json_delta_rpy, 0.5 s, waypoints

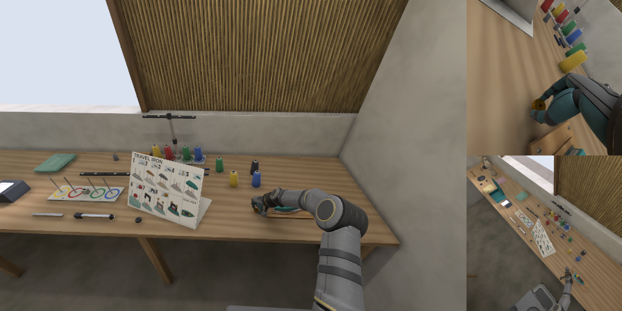R 592 67 815, 0 1 -100, 77 64 0, 11, tips 13 22 104, 13 54 105, 6 37 57. Base. Camera 28 162 1575, 80 3 -59, 4 -100 0

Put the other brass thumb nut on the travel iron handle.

{"arm": {"position": {"x": 6.6, "y": -23.5, "z": 139.1}, "rotation": {"roll": 0.0, "pitch": -0.1, "yaw": -2.6}, "grip": 0.00, "thumb": {"thumb_x": 1.2, "thumb_y": 12.7, "thumb_z": -3.2}, "index": {"index_x": 1.8, "index_y": -12.3, "index_z": -3.9}, "middle": {"middle_x": 0.0, "middle_y": 0.1, "middle_z": -3.8}}, "base": {"forward": 0.0, "left": -0.3, "turn_left": 0.0}}
